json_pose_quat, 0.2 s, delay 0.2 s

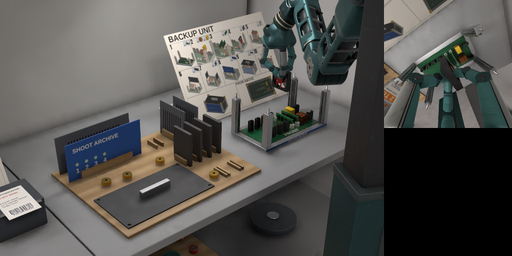R 571 1 174, -2 -8 -100, -55 -83 7, 8, tips 0 -8 145, 19 11 150, -7 4 147. Base. Camera -926 557 816, 87 -17 -46, -19 -98 -1
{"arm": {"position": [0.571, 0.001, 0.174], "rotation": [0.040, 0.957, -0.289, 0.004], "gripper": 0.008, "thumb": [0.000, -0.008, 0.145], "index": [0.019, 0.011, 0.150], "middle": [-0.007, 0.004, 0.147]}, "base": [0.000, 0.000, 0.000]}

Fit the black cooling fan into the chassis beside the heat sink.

{"arm": {"position": [0.583, -0.073, 0.125], "rotation": [0.049, 0.954, -0.295, 0.007], "gripper": 0.000, "thumb": [0.000, 0.003, 0.138], "index": [-0.012, -0.007, 0.129], "middle": [0.013, -0.007, 0.130]}}
